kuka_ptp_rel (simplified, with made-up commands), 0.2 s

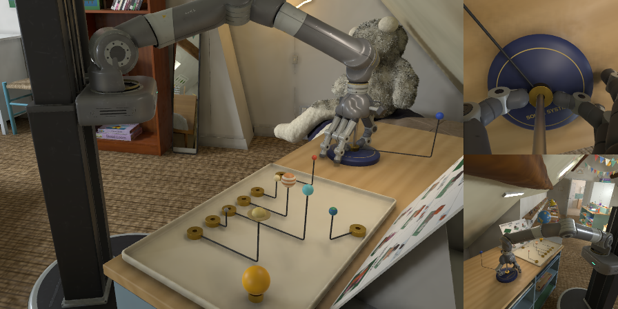R joints -18 68 -49 66 27 74 107, 761 -87 747, 3 -5 -100, -92 -38 -1, 31, tips 0 -28 157, 30 94 176, 0 26 160, -30 94 176. Torso joints 657. Base. Camera 237 -1188 1207, 12 92 -38, 99 -13 0

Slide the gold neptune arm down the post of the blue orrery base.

PTP_REL {A1 -0.24, A2 -1.86, A3 -0.74, A4 -0.14, A5 -1.88, A6 2.29, A7 -0.36}
GRIP(37.5)
SET_thumb({thumb_x 0.0, thumb_y -3.7, thumb_z 0.4})
SET_middle({middle_x 0.0, middle_y 3.5, middle_z 0.2})
